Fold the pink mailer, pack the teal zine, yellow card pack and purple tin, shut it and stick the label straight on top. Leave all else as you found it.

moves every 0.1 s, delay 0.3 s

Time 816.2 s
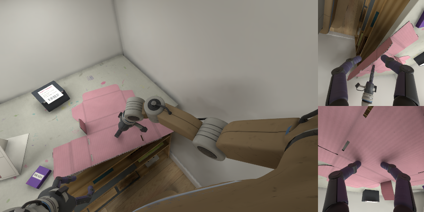C552 R457657344462590522456503410047t500467646i500532646e537597300 L435640281505585553411479541047t500533646i500469646e390593209 E473552

hold
hold
Ri500512504 L499510501500498501500
L497521501500495502500
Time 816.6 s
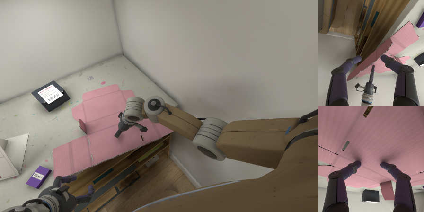C552 R457658344462590522456503410048t500467646i500532646e537597300 L435641281505585553411479541047t500533646i500469646e390593209 E473552

L493525500500493503500
L491523502501493503500
L490514513501494502500e502501502
Re499501497 L490503524501495500500
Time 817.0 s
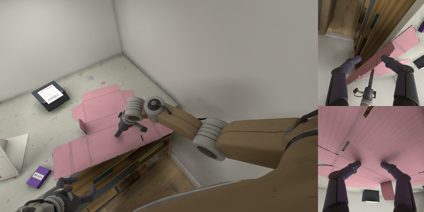C552 R457657344462590522456503410048t500467646i500532646e537597300 L434647281501585552410478537047t500533646i500468646e391594204 E473552

L493498529500496499500
L493497530500496499500
L493498531501496499500
L495498529501497499500
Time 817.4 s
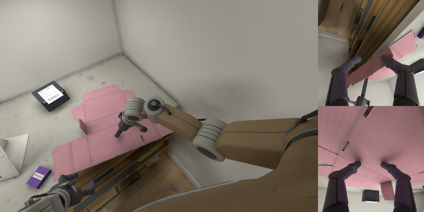C552 R457658344462590522456503410048t500467646i500532646e537597299 L430652290495585553407477529047t500532646i500468646e394596205 E473552

L506497523500499498500
L519495517500500496500
L526495513500499494500
L527495511501495493500
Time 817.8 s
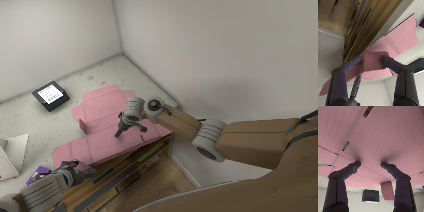C552 R457658344462590522456503410048t500467646i500532646e537597299 L428652300494585553406478525047t500532646i500468646e398598212 E473552

Ri500513505 L527495510501492491500t500497500i500504500
L527495509500489489500t500493499i500509499
L525495509500488488500t500489498i500514497
Ri500513504 L523496508500488488500t500492498i500510498
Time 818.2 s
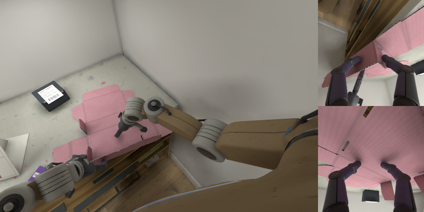C552 R457658344462590522456503410048t500467646i500532646e537597299 L438650305500585553403487521050t500534646i500467646e405601217 E473552

L515497506500492492500t500497499i500503499
L506497503t500495500i500502501
Ri500515504 L493498498501498501500t500495500i500500501
L482499494501499503500t500495500i500499501
